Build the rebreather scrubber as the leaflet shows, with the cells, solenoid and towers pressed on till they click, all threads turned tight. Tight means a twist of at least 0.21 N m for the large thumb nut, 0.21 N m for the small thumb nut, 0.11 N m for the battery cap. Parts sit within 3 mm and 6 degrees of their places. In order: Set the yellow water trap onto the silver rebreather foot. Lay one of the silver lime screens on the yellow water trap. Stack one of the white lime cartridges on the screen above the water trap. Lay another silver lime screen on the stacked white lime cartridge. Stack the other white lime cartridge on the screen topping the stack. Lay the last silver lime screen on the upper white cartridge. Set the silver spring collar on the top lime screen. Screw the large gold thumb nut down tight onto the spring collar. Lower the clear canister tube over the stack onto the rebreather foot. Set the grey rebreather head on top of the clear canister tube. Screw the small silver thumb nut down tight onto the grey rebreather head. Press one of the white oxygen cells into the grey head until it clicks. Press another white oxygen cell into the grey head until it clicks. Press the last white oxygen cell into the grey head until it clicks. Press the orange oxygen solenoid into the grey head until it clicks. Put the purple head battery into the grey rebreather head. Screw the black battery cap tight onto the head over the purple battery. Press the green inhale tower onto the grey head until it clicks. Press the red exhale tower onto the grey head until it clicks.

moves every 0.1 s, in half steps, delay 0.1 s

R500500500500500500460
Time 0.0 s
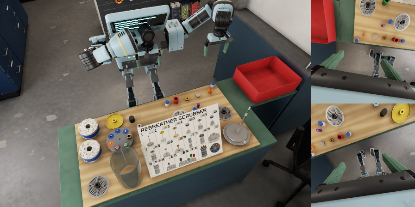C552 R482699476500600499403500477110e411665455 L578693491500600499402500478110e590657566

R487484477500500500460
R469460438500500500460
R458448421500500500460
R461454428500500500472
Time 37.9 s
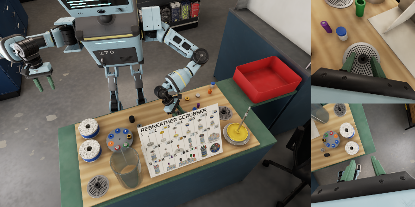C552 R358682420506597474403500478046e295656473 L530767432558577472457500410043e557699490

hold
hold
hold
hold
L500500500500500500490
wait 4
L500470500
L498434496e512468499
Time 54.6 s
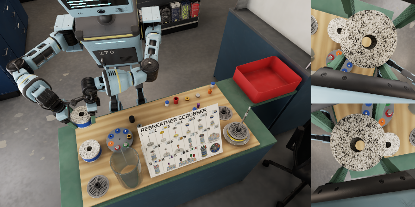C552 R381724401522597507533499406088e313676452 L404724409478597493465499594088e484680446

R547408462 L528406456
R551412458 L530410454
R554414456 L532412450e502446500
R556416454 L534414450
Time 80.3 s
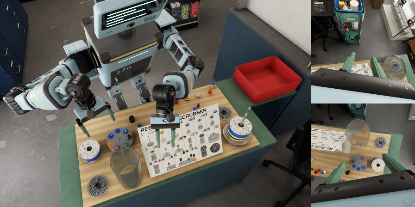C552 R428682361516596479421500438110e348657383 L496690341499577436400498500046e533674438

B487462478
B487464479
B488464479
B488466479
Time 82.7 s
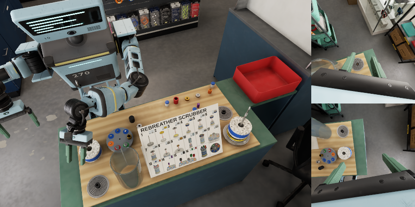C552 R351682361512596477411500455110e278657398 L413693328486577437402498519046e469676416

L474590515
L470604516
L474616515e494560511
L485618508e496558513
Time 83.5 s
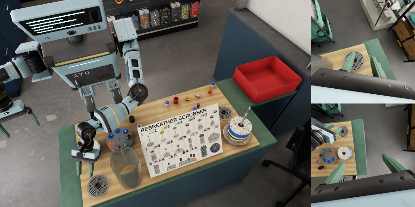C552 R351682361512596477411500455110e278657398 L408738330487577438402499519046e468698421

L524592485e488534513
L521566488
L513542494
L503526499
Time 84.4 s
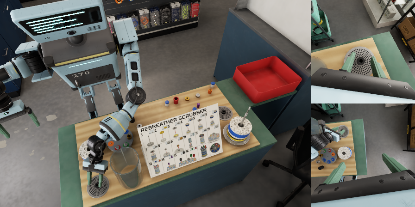C552 R351682361512596477411500455110e278657398 L414759327487577437402499519046e464707424

L503528503499500497500
L506552506
L504542506
L502516501
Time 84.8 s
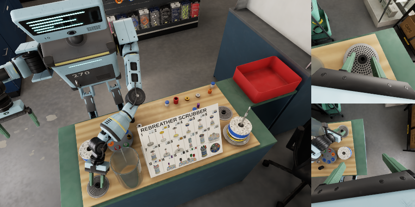C552 R351682361512597477411500455110e278657398 L414766328488577437402500519046e463709425

hold
hold
hold
L500500500500498500475
hold
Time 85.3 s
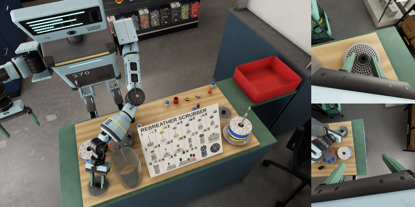C552 R351682361512596477411500455110e278657398 L414767328488577437402500519046e462710426

hold
hold
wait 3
L500500500500502500490
hold
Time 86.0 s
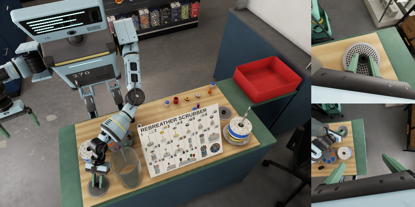C552 R351682361512596477411500455110e278657398 L414767328488577437402500518027e462710426

L500500500500500500500
hold
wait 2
L498468499
L496434499500498500500e521472488
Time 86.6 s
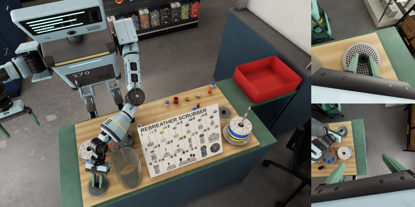C552 R351682361512596477411500455110e278657398 L414767328488577437402500519027e462710426

L492402498500494500500
L490386499500490500500
L492376499500486500500
L501378503500486500500e507444477
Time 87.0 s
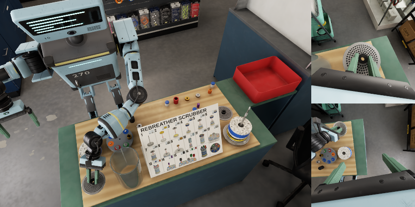C552 R351682361512596477411500455110e278657398 L413744328491577436401500513027e466700421

L513378506500484500500e514442481
L527380509500484500500e519446485
L543388516500484500500e530450491
L558396521500482500500e540454498
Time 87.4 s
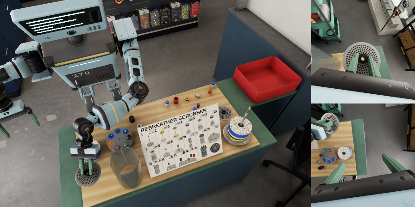C552 R351682361512597477411500455110e278657398 L416718329499577436400499502027e471688418

L576408526500480500500e551462506
L590422533500480500500e563472514
L604442537500480500500e571480521
L612456538500480500500e575486528
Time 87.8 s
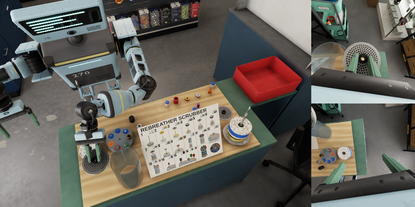C552 R351682361512596477411500455110e277657399 L431700335506577436401499489027e480683420

L618470540502480501500e577494535
L621480541503480499500e575498541
L621488541501480498500e575502547
L621490541500480500500e572502550
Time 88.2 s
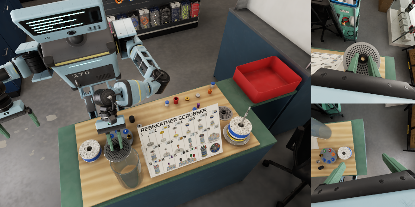C552 R351682361512596477411500455110e277657399 L459692345517577438404500473027e501681430

L619492542500480500500e567502553
L619488542500480500500e562498556
L617488542500482500500e559496559
L617488542500484500500e555494559
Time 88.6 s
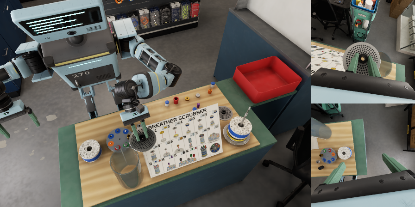C552 R351682361512596477411500455110e278657398 L482690354525577441408500460027e512681439

L619488542500484500500e551492563
L617488542500484500500
L617488542501486498500
L619488542501488498500
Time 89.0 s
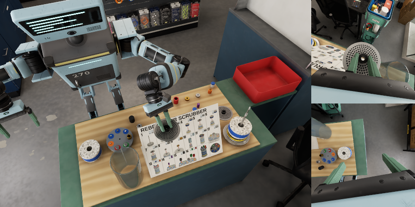C552 R351682361512596477411500455110e277657398 L511687364533577445414499448027e526680457

L617488542500492500500
L615488541
L615488541e526484563
L615486541
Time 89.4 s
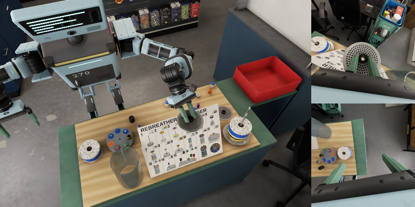C552 R351682361512596477411500455110e277657399 L537684374536576446417500444027e532678471

L615486541
L615488541
L615488541
L615490541
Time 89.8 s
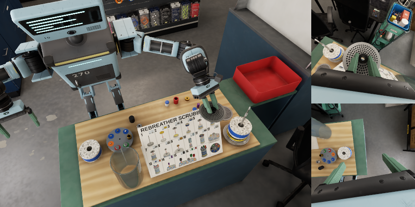C552 R351682361512596477411500455110e277657399 L559682382536576446417500445027e535676479

L615492541
L617492542
L614498538e501480496
L610502537
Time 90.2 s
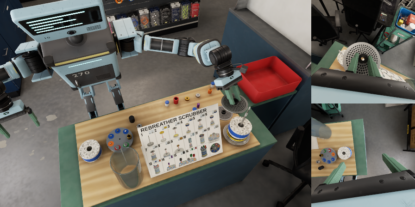C552 R351682361512596477411500455110e277657399 L588680392535576446417499445027e536672482

L590508533
L566516523
L538516512
L516512503
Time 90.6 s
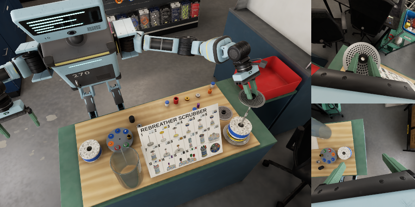C552 R351682361512596477411500455110e278657398 L606683399536576446417499444027e535670478

L504508501
L500504500
hold
hold
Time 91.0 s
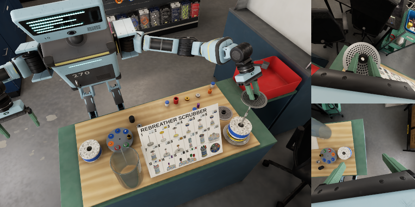C552 R351682361512596477411500455110e278657398 L607684399536576446417500444027e535671478

L499522496
L498544493
L500558494499500502500
L499562497
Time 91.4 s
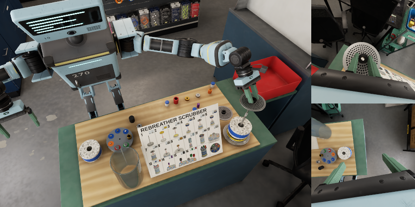C552 R351682361512596477411500455110e278657398 L607690398536576446417500444027e535673479

L498566499
L500562500
L500550500
L499538502
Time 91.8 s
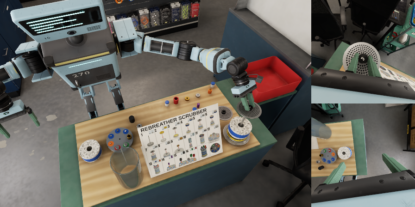C552 R351682361512596477411500455110e278657398 L607704398536576446417499444027e535679482

L499528502
L500522500
L500518500
L500514500
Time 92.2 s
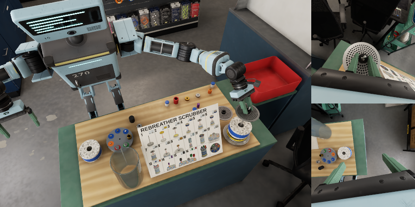C552 R351682361512596477411500455110e278657398 L607710398536576446417499444027e535682483

L500506500
hold
hold
hold
L500530500
